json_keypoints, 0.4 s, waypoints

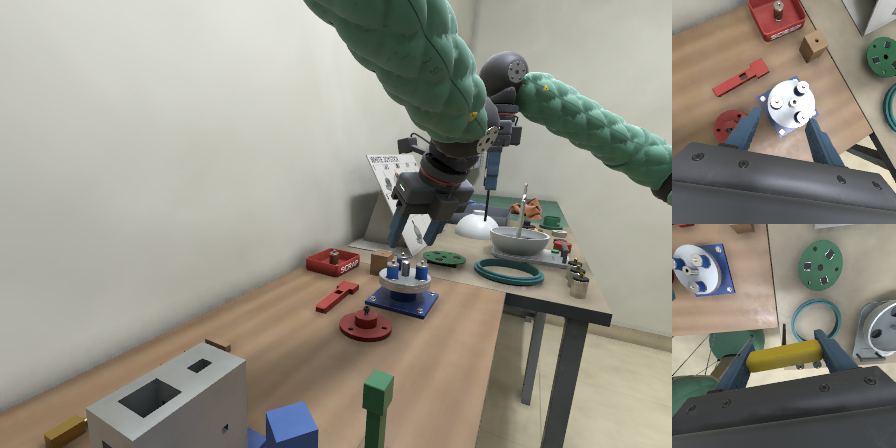R 501 -502 223, -1 0 -100, 19 -98 0, 79. L 582 -273 135, 38 -30 -88, -63 -78 0, 62. Camera 393 293 283, 50 -84 -22, -85 -52 4
{"right": {"points": [501.9, -502.2, 342.7, 491.7, -453.4, 222.7, 510.0, -550.9, 222.6]}, "left": {"points": [536.4, -237.0, 240.3, 555.9, -305.0, 135.1, 607.3, -241.5, 135.3]}}

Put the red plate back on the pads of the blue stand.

{"right": {"points": [502.2, -501.7, 343.0, 492.8, -457.8, 223.1, 509.3, -545.6, 222.9]}, "left": {"points": [570.5, -155.6, 224.9, 578.8, -221.0, 116.7, 636.1, -163.0, 116.7]}}
